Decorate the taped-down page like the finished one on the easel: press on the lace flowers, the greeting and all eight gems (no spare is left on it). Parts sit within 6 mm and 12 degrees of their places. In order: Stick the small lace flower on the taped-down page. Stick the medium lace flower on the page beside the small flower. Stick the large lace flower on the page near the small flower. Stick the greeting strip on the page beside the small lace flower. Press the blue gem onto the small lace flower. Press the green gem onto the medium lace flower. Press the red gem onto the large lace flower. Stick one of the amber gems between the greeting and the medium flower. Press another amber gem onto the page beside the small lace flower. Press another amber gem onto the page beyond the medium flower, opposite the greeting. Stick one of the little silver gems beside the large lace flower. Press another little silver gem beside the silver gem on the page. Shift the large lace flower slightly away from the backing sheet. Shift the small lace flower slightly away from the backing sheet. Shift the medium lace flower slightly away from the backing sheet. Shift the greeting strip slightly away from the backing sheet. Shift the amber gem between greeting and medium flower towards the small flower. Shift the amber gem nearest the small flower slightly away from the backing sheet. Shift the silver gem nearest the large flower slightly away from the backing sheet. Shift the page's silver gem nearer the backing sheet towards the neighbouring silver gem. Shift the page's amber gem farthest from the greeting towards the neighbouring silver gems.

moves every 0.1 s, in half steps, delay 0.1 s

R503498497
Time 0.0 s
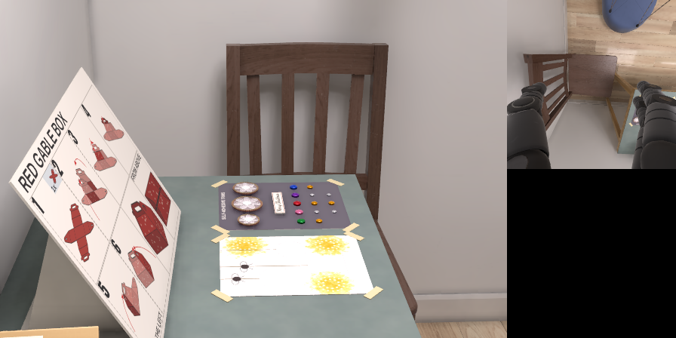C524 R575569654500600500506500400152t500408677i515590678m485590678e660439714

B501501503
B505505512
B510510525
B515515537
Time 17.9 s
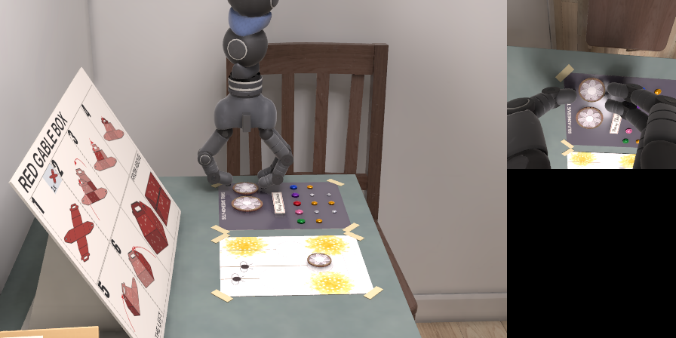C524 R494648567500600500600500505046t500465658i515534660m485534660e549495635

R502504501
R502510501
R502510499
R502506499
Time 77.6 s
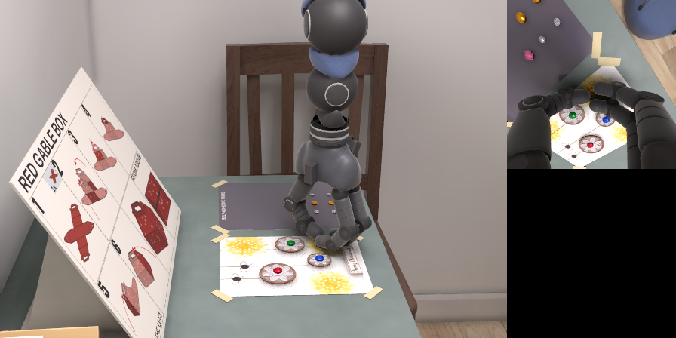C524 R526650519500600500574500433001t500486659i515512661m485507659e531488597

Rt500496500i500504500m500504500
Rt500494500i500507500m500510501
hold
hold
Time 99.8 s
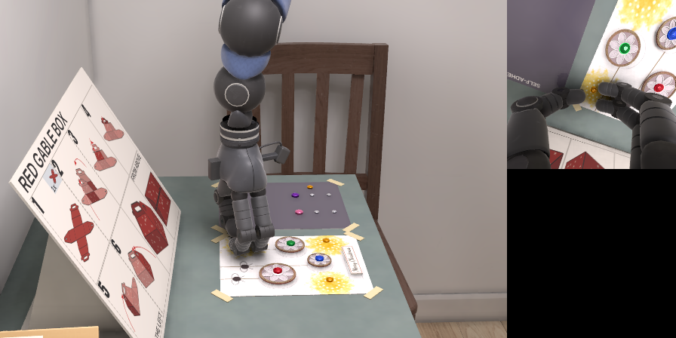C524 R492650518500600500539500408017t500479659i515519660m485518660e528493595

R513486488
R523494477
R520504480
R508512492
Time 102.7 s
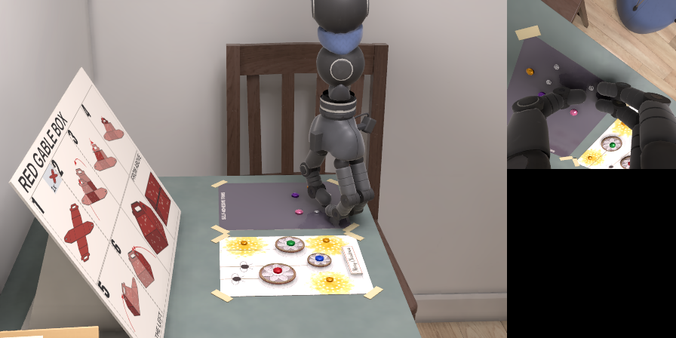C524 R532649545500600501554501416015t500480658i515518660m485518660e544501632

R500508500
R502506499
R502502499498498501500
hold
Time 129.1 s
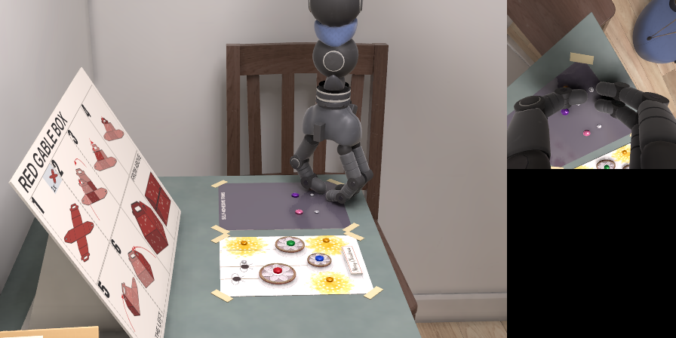C524 R532651563500600500580500440009t500484658i515515660m485515660e553483633

Ri500496500m500496500
Rt500503500i500496500m500496500
Rt500498500i500496500m500496500
R502498499t500499500i500499500m500501500
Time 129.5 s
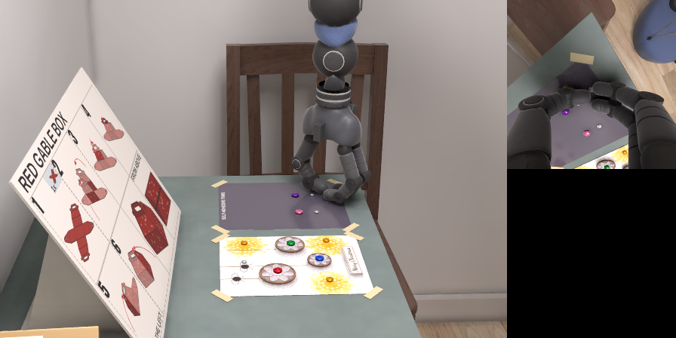C524 R532651563500600500580500440001t500487658i515511660m485510660e553483633

Rt500502498i500498498m500500499
Rt500505498i500497498m500499499
Rt500505498m500497499
Ri500495498m500497499
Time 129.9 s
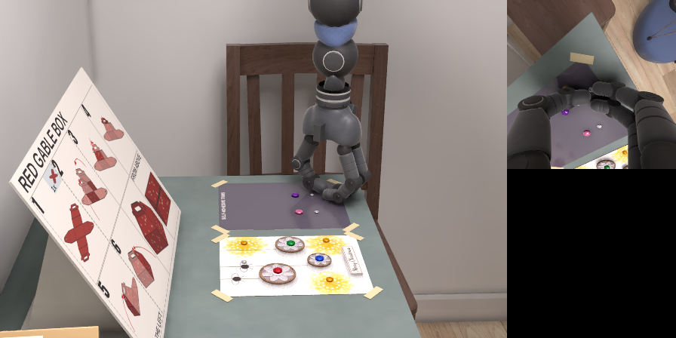C524 R532651563500600500580500440000t500487658i515511660m485509659e553484633

hold
Rt500505498i500494498
Rm500499500
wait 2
R502496499
hold
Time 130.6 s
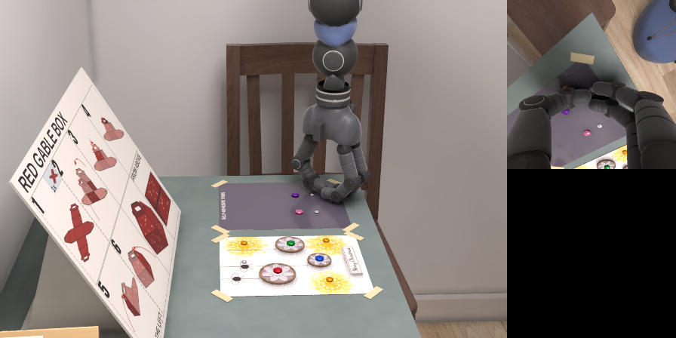C524 R532651563500600500580500440000t500488658i515511660m485506658e553483633

R504494499i500493497
R504492499t500502499i500495498m500501501
R502492499
R502490499t500501500i500499500m500500501
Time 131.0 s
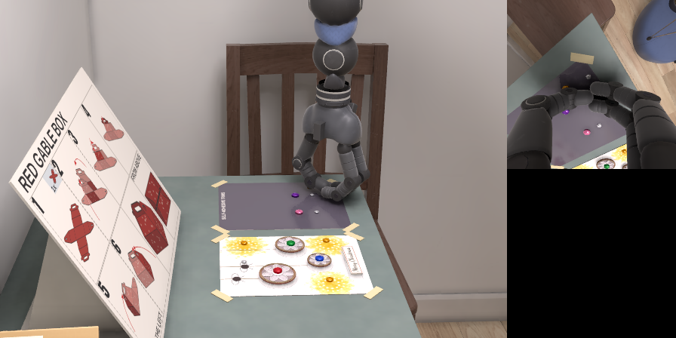C524 R532650563500600500580500440000t500491657i515506659m485506658e553483633

R502486499m500499500
R502480499t500502499i500498499m500498499
R502478501t500503499i500498499m500497499
Ri500497499
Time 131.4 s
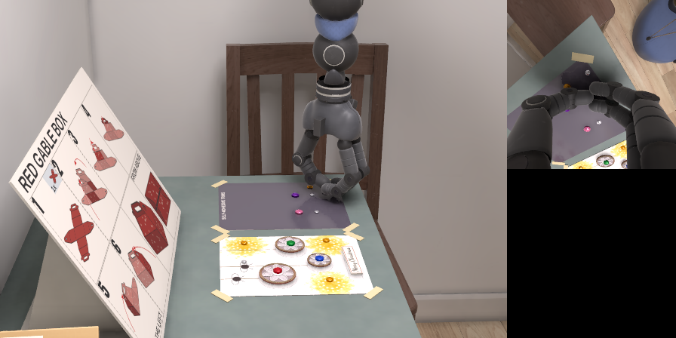C524 R532648562500600500580500440000t500491657i515506659m485506659e554481632

R502494499i500498500m500499500
Rt500499501i500500501m500500501
hold
Rt500500501
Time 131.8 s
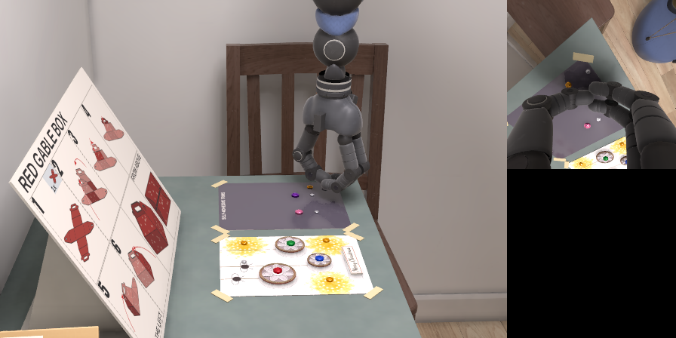C524 R532647563500600500580500440000t500492657i515506659m485506659e555479632

Rt500501500
R494496487t500499500i500501500m500501500
R482496472t500495500i500506500m500506500e480516487
R477496467t500490501i500511500m500511500
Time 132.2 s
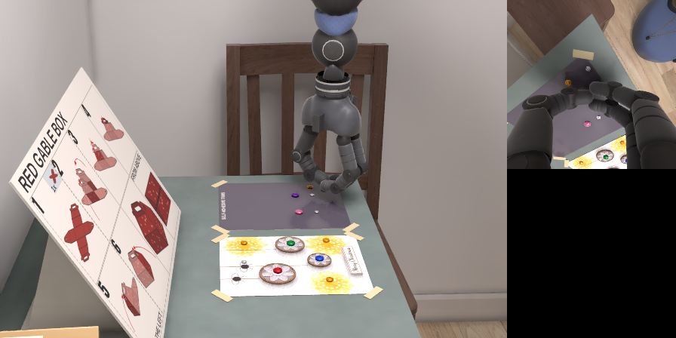C524 R531646561500600500580500440000t500491658i515506660m485506660e555480632

R480496470t500491500i500511500m500511500
R489496480t500494500m500507500
hold
hold
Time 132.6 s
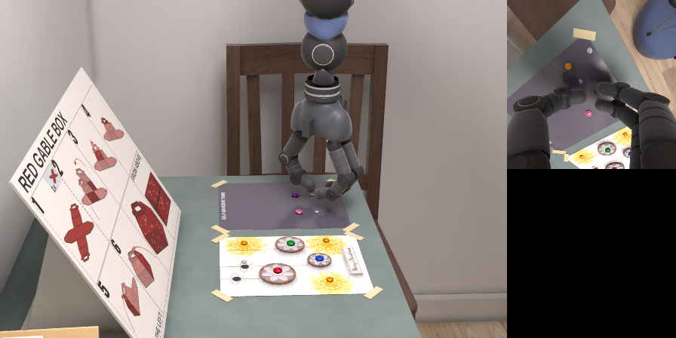C524 R527646556500600500580500440013t500481658i515517660m485517660e551482629

hold
R510494508500508500500
R519490518500518500500
R529490530501526502500
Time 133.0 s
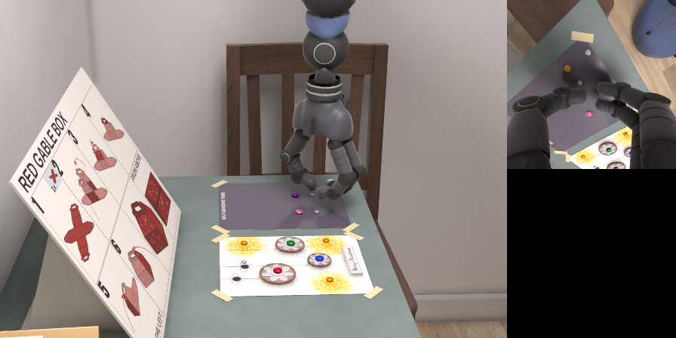C524 R528646557500600500577500437014t500481658i515518660m485518660e551482629

R535494536501532502500
R536502536500532500500
R531510531500528500500
R525514522500520500500
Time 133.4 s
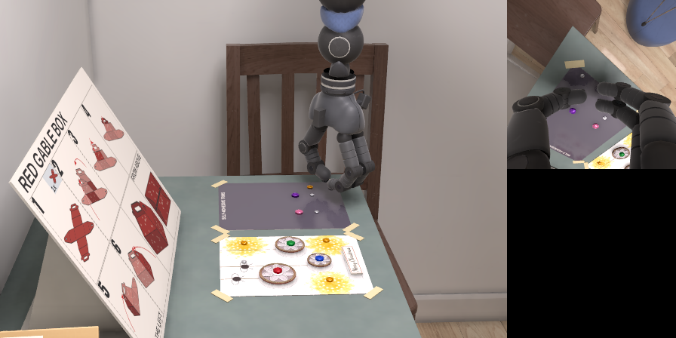C524 R535646564499600500561500421014t500481658i515518660m485518660e557479634

R518512514500514500500
R510506508
hold
R502508499
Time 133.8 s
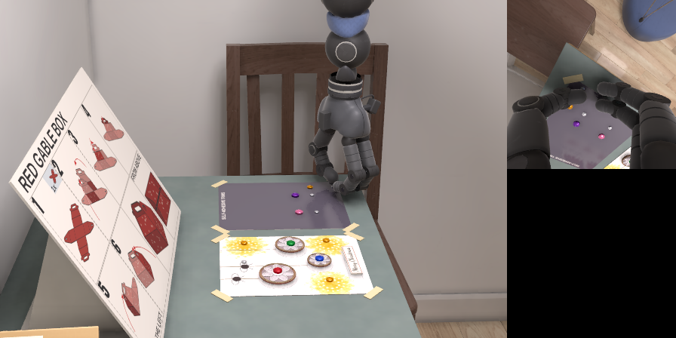C524 R537649567499600500554500416014t500481658i515518660m485518660e558480636

R502516499
R502512499
R502502499500502500500
hold
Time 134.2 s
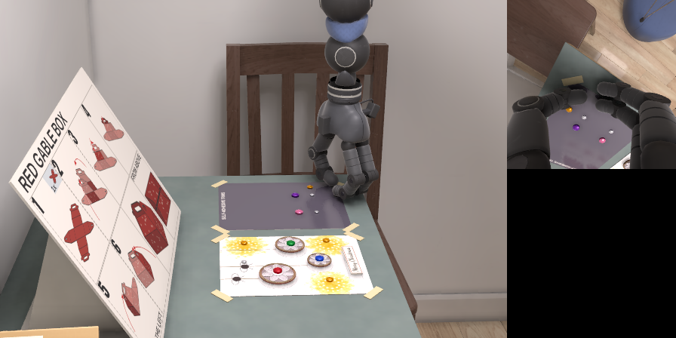C524 R537651567499600500554500416013t500482657i515518660m485518660e557482637

Rt500499502
Rt500498502
hold
R504490499t500498503
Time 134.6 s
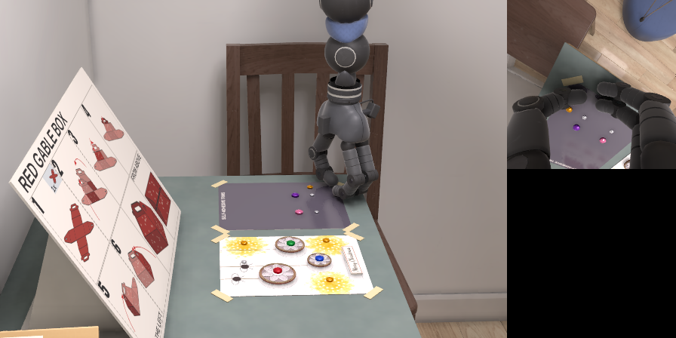C524 R537651567499600500554500416014t500482657i515518660m485518660e556483637

R502482499e507482494
R493480506
R487484512t500501499
R487496512
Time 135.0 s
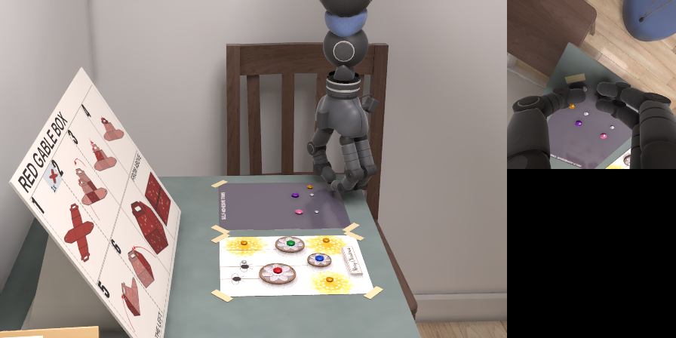C524 R536648568500600500554500416016t500480660i515518660m485518660e558479635

R490506511
R497506505
R500500500
hold
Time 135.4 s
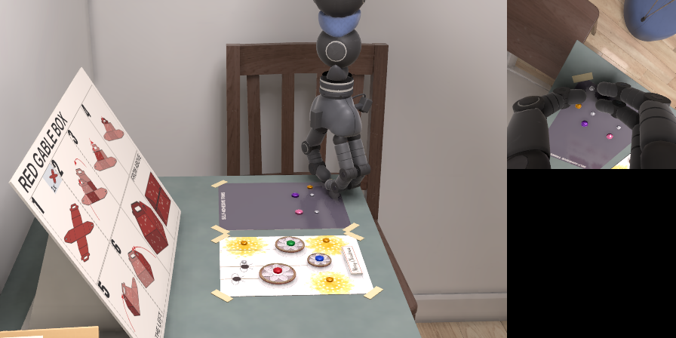C524 R534649570500600500554500416015t500481659i515518660m485518660e558479636

hold
R502502499
R502508499
R502510499
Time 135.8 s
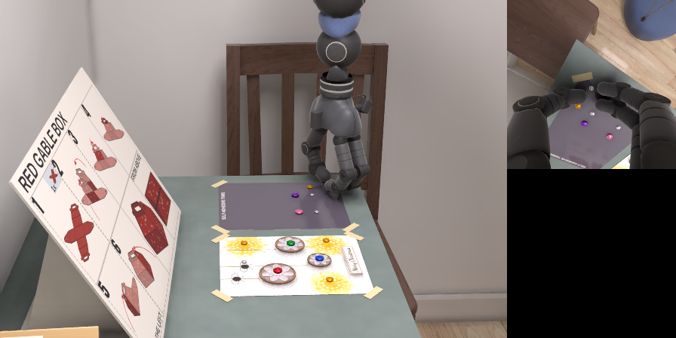C524 R534650569500600500554500416015t500481659i515518660m485518660e558479636

R502506499500498500500
hold
R502498499
hold
hold
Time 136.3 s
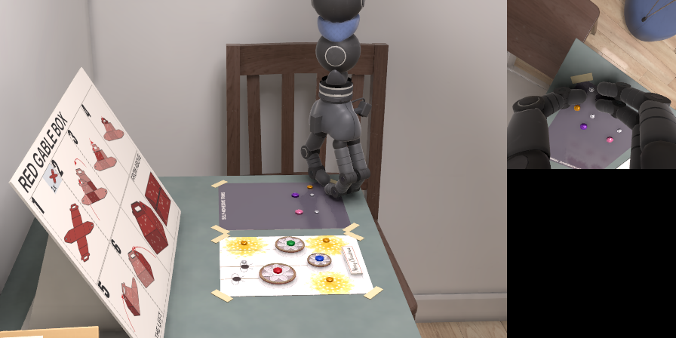C524 R534651569500600500554500416014t500481659i515518660m485518660e557481636

Rt500505500i500495500m500495500
hold
hold
Rt500503500i500495500m500495500
Rt500503500i500495500m500495500
